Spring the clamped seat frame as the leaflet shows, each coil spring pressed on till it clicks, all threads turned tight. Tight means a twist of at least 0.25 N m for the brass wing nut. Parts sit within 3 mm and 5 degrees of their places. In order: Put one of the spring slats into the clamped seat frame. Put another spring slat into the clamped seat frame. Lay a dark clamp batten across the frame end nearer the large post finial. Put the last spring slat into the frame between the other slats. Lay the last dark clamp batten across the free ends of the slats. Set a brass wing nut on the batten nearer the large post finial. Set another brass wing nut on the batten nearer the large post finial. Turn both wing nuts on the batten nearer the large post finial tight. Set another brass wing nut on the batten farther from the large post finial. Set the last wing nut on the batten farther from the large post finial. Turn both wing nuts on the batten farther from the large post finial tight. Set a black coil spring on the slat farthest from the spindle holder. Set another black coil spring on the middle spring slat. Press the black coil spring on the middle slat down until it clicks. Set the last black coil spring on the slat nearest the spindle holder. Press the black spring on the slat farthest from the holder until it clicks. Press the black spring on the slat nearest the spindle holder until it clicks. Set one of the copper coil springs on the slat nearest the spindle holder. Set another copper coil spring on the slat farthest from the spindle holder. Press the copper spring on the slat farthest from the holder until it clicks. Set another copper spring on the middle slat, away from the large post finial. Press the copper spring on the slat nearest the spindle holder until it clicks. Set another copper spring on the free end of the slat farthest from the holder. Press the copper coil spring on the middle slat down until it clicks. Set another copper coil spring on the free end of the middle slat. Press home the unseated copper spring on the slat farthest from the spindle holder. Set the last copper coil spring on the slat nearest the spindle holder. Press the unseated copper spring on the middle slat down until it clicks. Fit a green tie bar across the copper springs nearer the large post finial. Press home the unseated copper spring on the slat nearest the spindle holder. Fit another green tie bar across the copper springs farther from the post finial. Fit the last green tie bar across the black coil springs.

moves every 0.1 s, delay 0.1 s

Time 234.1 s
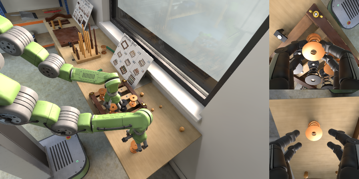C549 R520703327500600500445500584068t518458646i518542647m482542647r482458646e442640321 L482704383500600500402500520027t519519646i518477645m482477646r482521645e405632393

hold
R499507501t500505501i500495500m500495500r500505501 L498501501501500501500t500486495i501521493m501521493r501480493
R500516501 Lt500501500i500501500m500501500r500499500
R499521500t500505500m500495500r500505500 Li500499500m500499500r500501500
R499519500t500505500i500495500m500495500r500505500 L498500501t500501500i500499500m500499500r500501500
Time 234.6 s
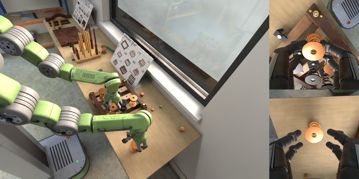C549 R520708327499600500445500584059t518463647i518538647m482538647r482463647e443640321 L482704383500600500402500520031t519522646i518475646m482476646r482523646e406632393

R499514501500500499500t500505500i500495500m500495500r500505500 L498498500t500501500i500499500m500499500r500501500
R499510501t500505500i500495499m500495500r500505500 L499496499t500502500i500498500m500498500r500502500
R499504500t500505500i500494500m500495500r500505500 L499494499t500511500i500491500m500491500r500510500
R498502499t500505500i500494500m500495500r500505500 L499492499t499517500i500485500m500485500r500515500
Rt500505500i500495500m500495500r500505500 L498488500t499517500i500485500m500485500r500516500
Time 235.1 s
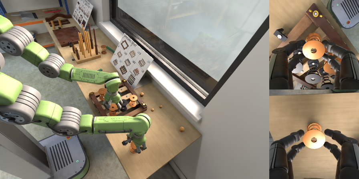C549 R520713328500600500445500584045t518470647i518532647m482532647r482469647e443641321 L482703383500600500402500520043t519528646i518470646m482470647r482528646e406632392

R498499500t500505500i500494500m500495500r500506500 L496486500i500491500m500490500
Rt500505500i500494500m500495500r500505500 L488486502t500504500
Rt500505500i500494500m500495500r500505500 L478490504
Rt501500500i500498500m500495500r500506500 L473496505
Ri500500499m500498500r500501500 L475502504
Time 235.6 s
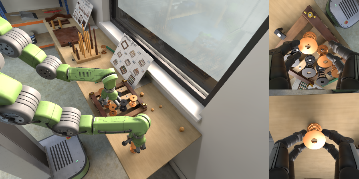C549 R520714327500600500445500584033t518476647i518525647m482525647r482476647e443641321 L477697384500600500402500520068t518542646i518458646m482458647r482541646e401635393

Rt500512496i500483495m500485495r500515495 L484507503
Rt500521493i500471489m500473489r500527489 L494509501
Rt500521492i500470488m500471488r500530487 L499509500
Rm500472488 L498510500i500499501
Ri500471488 L497513501
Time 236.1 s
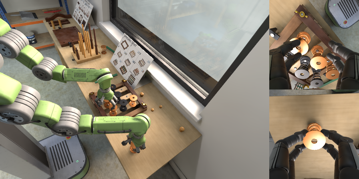C549 R520713327500600500445500584028t519479646i518523646m482523646r482478646e443641321 L473699385501600500402501520067t518542646i518460646m482459646r482541646e395640394

L496515501
L496515501i500496502
L495515501i500495502m500495502
Li500494502
L495513501i500493503m500494503
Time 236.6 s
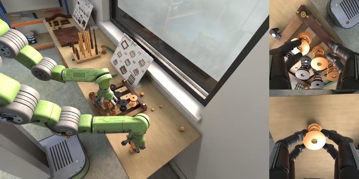C549 R519713327500600500445500584028t519479646i518523646m482523646r482478646e444641321 L473700385504600499402504520064t518542646i518462645m482461645r482541646e394640394

R501496501 L495504501i500492503m500493503
R500490500 L495495502i500491503m500492503
R501481500 L497490504501501504500i500492502m500493501
R500472499 L498488509501504503500i500496500m500496500r500500501
R500462498t499521491i500467485m500469486r500531486 L496487517500508502500i500503499m500502499
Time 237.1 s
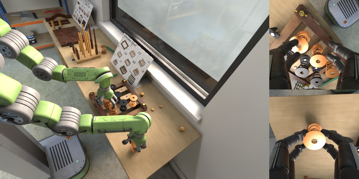C549 R521707327500600500445500584028t519479646i518523646m482523646r482478646e443640321 L472697387500600500403500523073t518542646i518453648m482454648r482542646e395640395

R499456497t499524489i500464482m500465483r500535483 L494487526500512501500m500504498
R500453497t499527487i500460479m500462480r500538480 L494490537500517500500i500504499m500504499
R502454497 L494496546500521500500
R503460498 L494500553500524500500
R503468498r500537481 L494500554500525500500
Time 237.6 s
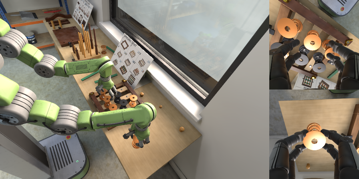C549 R521685326501600500445500584027t519479646i518523646m482522646r482479646e445635320 L470694406500600500414500552068t518542646i518458647m482458647r482542647e394640402

R501477498 L495499553501525500500
R500484499 L494499549501524500500
L494499541501520500500
R498497500 L495499532500515500500
L497499522500510500500
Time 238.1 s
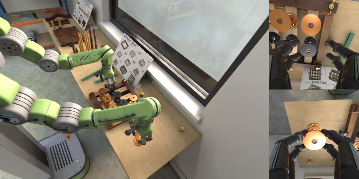C549 R522679325500600500445500584027t519479646i518523646m482522646r482479646e446633320 L469694429500600500440500580068t518542646i518458647m482458647r482542647e394638411

L498499514501506500500
L498499507501503500500
hold
hold
hold
hold
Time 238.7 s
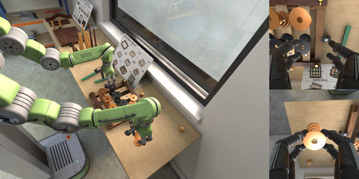C549 R522679325500600500445500584027t519479646i518523646m482522646r482479646e446633320 L469693433499600500444500583068t518542646i518458647m482458647r482542647e395638413

hold
B502505500
B505513500
B510523500
B514532500
B518541500
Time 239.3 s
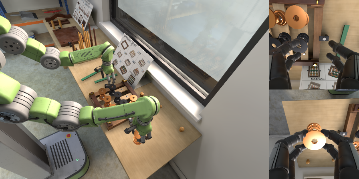C549 R521679329500600501445499584027t519479646i518523646m482522646r482479646e445633325 L468693437499600501444499583068t518542646i518458647m482458647r482542647e394638418

B521549500
B524555501
B526559501
B527563500
B528565500
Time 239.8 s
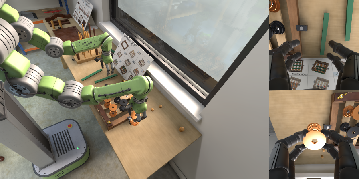C549 R516679361500600500445500583027t519479646i518523646m482522646r482479646e440633359 L463693469500600500444500583068t518542646i518458647m482458647r482542647e388638452

B529567500
B528565501
B527563501
B525559501
B524554500
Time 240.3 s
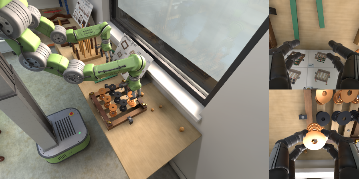C549 R510679398500600500445500583027t519479646i518523646m482522646r482479646e434633395 L457694505500600500444500583068t518542646i518458647m482458647r482542647e382638487

B521547500
B517539500
B513531500
B509522500
B505512500
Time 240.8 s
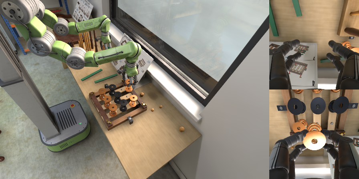C549 R506678419500600500445500583027t519479646i518523646m482522646r482479646e431633413 L453694527500600500444500583068t518542646i518458647m482458647r482542647e379638505

hold
hold
hold
hold
hold
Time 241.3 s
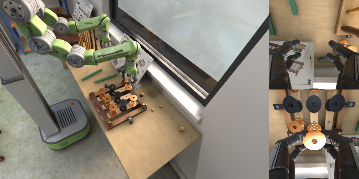C549 R506679421500600500445500583027t519479646i518523646m482522646r482479646e430633416 L453693529500600500444499583068t518542646i518458647m482458647r482542647e378638509

hold
hold
hold
hold
R498504499 L498495503
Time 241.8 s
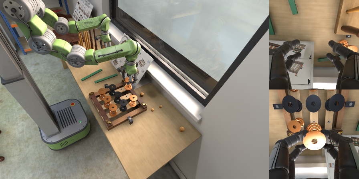C549 R506679422500600500445500583027t519479646i518523646m482522646r482479646e430633416 L453693530499600500444500583068t518542646i518458647m482458647r482542647e378638509

R497511499 L497490510
R496523499 L497487520
R496532499 L498486530
R496538499 L503490541
R497537499 L506495549
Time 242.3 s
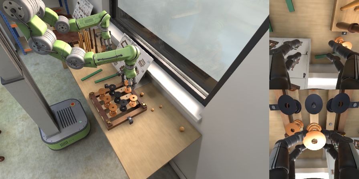C549 R505690421500600500445500583027t519479646i518523646m482522646r482479646e428637416 L453688539500600500444500583068t518542646i518458647m482458647r482542647e381634514

R498528500 L506500555
R499517500 L502503556500501499500
R498507500i500460478m500462481r500536482 L488510550
L473517540
R498498500 L464525523
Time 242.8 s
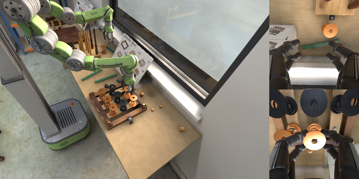C549 R505701421500600500445500583027t519479646i518523646m482522646r482479646e427639416 L453691565499600499445500583068t518542646i518458647m482458647r482542647e385627527

R498498500 L466527509
L474523500
L484514499
L493507499
hold
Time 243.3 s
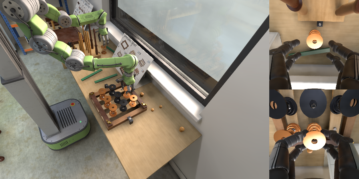C549 R504700421500600500445500583027t519479646i518523646m482522646r482479646e427639416 L441701569500600500445500583068t518542646i518458647m482458647r482542647e377634526

L499500500
hold
hold
R498501501
R499504501
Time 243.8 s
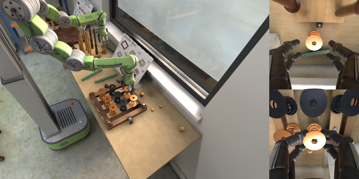C549 R505701421500600500445500583027t519479646i518523646m482522646r482479646e427639416 L441702569500600500445500583068t518542646i518458647m482458647r482542647e376635526

R499505501
R499504501 L499499500
R499503500
R499503500
hold
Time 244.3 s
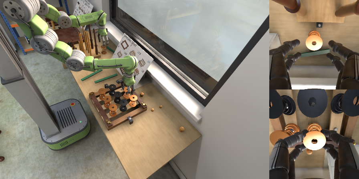C549 R505704421500600500445500583027t519479646i518523646m482522646r482479646e427640416 L441702569500600500445500583068t518542646i518458647m482458647r482542647e376634526

hold
hold
L498501500500507500500t500497500i500503500m500503500r500497500
L498504499500513500500t500495500i500505500m500505500r500495500
L498510499500515500500m500505500
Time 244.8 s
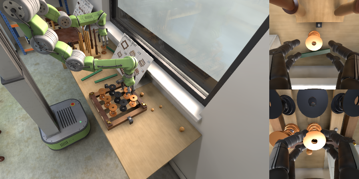C549 R505704422500600500445500583027t519479646i518523646m482522646r482479646e427640416 L441703569500600500452500588064t518539646i518460647m482460647r482540647e376634526

L498516499500514500500t500495500i500505500m500505500r500495500
L499518500501511500500t500498500r500496499
L499518499500507500500t500489498i500516497m500516497r500484497
L499514499500504500500t500499500i500503500m500503500r500497500
L498510500i500499500m500499500r500502500
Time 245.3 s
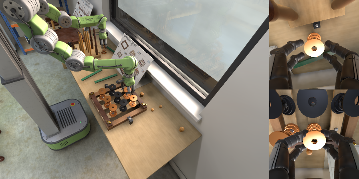C549 R505704422500600500445500583027t519479646i518523646m482522646r482479646e427640416 L440711569499600500468500595045t518531646i518470646m482471646r482529645e377634526

Lt500504501r500507501
hold
Lr500501500
hold
Rt500520491i500468485m500471487r500528488 L499500499t500498500i500503500m500502500r500498500
R499500500t500507498i500488497m500489497r500510497 L499501499500500499500t500495500i500505500m500504500r500495500
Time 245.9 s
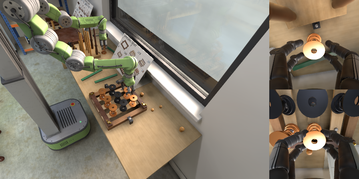C549 R505704422500600500445500583027t519479646i518523646m482522646r482479646e427640416 L440713569499600500468500595051t518534646i518467646m482467646r482534646e378634527

R499501500t500499500i500500501m500500501r500500501 L499501500m500505500
R499500499t500499500i500501500m500501500r500499500 L499501500t500495500i500505500m500505500r500496500
Rt500499500i500502500m500502500r500499500 L499500500t500495500i500505500m500505500r500496500
R499498500t500499499i500502499m500502499r500499499 Lt500495500i500505500m500504500r500496500
R499496500t500495500i500505500m500505500r500494500 Lt500495500i500505500m500504500r500496500
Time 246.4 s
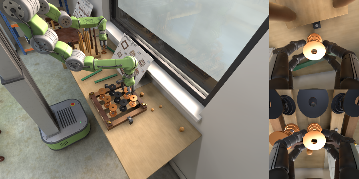C549 R505704421500600500445500583033t519476646i518525646m482525646r482476647e428640416 L440714569500600500468500595037t518527646i518473646m482473646r482528646e378634527

R499494500t499487500i500512500m500512500r500487500 Lt500495500i500505500m500504500r500496500
R499492499t499487500m500512500r500487500 Lt500501500i500505500m500504500r500496500
R499489499t499491500m500508500r500491500 Li500499500m500499500r500496500
R498486501 Lt500498500i500502500m500501500r500499500
R493487508r500499500 Lt500486496i500517494m500516495r500484495
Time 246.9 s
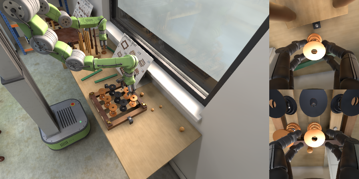C549 R505700421500600500445500583058t518462646i518537646m482537646r482463646e427639416 L440714569500600500468500595033t518525647i518476647m482475647r482524647e378634527

R488490515 Lt500478492i500529488m500528489r500473489
R485496518 Lt500480492i500529487m500529488r500472488
R486501517 Li500527488
R491506510
R496509503
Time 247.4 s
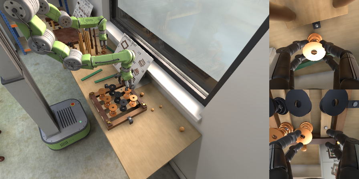C549 R500698429500600500445500583059t518462646i518537646m482537646r482463646e423640418 L440714569500600500468500595024t519520645i518480646m482479646r482521645e378634527

R499509500
R499510500 L499498499
R498512500t500500501 L500494499
R498514500r500499501 L500488500
R498514500 L501477500
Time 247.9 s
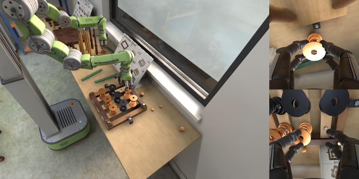C549 R500700429502600498445502584058t518463646i518537646m482537646r482464645e423641418 L440712569500600500468500595024t519520645i518480646m482479646r482521645e378634527

R498515500r500498502 L502466500t499482492i500528487m500528487r500472488
L502456499t499479491i500531485m500531485r500469486
R498513499t500500502r500498503 L502450499t499477489i500535482m500535482r500466483
R498504499 L503448498t499476489i500536481m500536481r500464482
R498494500503498503500r500497503 L505449497500498501500
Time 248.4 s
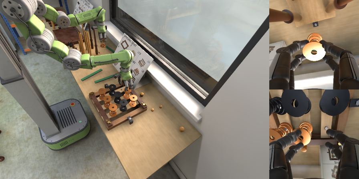C549 R500700429502600497445504584059t519462647i518537646m482537646r482463646e423641419 L440690569501600500468500595023t519519645i518481645m482480646r482520645e376634526

R497489501503496503500 L509456492500494501500
R497486502502493502500t500500499 L512465486499490500500
R493485505502486501500r500501499 L516477479499486500500
R490485510501480500500r500502498 L518487478499485500500
R487491515500472500500 L515495481500487500500
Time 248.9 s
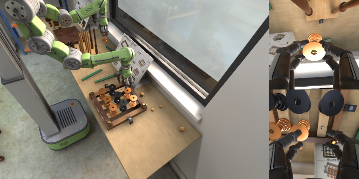C549 R498695431500600500434500575058t519463647i518537646m482537646r482461648e423640419 L446675563501600500454500589023t519519645i518481645m482480646r482520645e380630525

R486496518500467500500 L510498488500491500500
R485500520500464500500
R485500521500462500500
R485500521500462500500
R484499521500462500500
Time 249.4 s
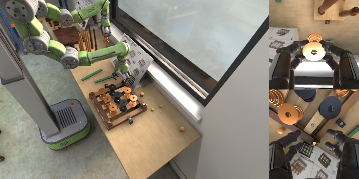C549 R491693442500600500401501517058t519462647i518537646m482537646r482462646e417640422 L450675558500600500444500583023t519519645i518481645m482480646r482520645e383629523

R484499520500462500500
R484499520500462501500 L499499499
R485499520500462501500
R485499521500461500500
R485500521501462500500 Li501536481m501536480r501465482
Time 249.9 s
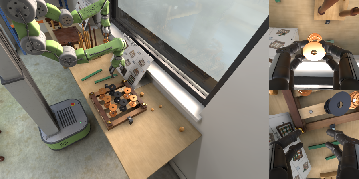C549 R484693453500600499413500450058t519462647i518537646m482537646r482462646e413639424 L450675558501600500445500583023t519519645i518481645m482480646r482520645e383629523

R485499521501462500500
R484500520500462500500
R484499520500461500500
R484500520500462500500
R485500520501462500500
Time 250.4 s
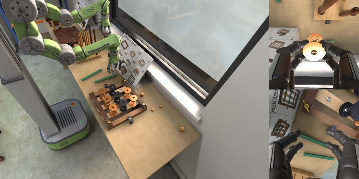C549 R477693464500600499464500407059t519462647i518537646m482537646r482462646e410638427 L450675558501600500445500583023t519519645i518481645m482480645r482520645e383629523

R485506520501462500500
R485513520500462500500
R485525520500463500500
R486534519500465500500
R487539516501470500500
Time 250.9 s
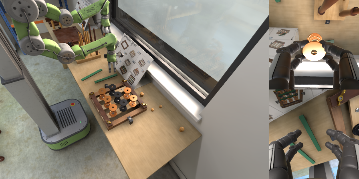C549 R470703475500600499530499405059t519462647i518537646m482537646r482462646e408639429 L450675558501600500445500583023t519519645i518481645m482480645r482520645e383629523

R490537513501475500500
R493527508501483500500
R495517505501490500500
R498507502501496499500
hold
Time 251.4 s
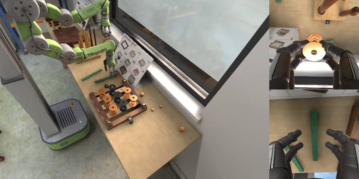C549 R467715480500600500555500417059t519462647i518537646m482537646r482462646e408641431 L450675558501600500445500583023t519519645i518481645m482480645r482520645e383629523

hold
Li501535482m501536480r501465482
hold
R499500499
R500500499
hold
